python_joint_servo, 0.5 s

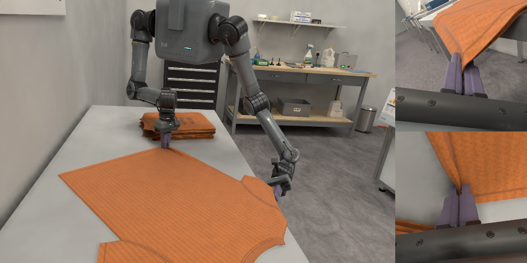R joints 9 1 -71 99 38 -104 138, 254 87 815, 0 -1 -100, 97 -23 1, 5. L joints -21 15 56 48 -60 42 130, 245 594 754, 98 17 -5, 11 -84 -53, 7. Torso joints 474. Base. Camera 1227 828 1344, -81 -48 -35, -54 84 8
right.servo_j([0.154, 0.024, -1.246, 1.735, 0.656, -1.814, 2.405])
right.gripper.move(0.005)
left.servo_j([-0.362, 0.263, 0.978, 0.835, -1.048, 0.729, 2.266])
left.gripper.move(0.007)
torso.move(0.474)
base.move(0.000, 0.000, 0.000)

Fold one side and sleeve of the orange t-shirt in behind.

right.servo_j([0.157, 0.025, -1.246, 1.739, 0.656, -1.820, 2.405])
right.gripper.move(0.007)
left.servo_j([-0.416, 0.079, 1.090, 1.200, -0.899, 0.515, 2.113])
left.gripper.move(0.004)
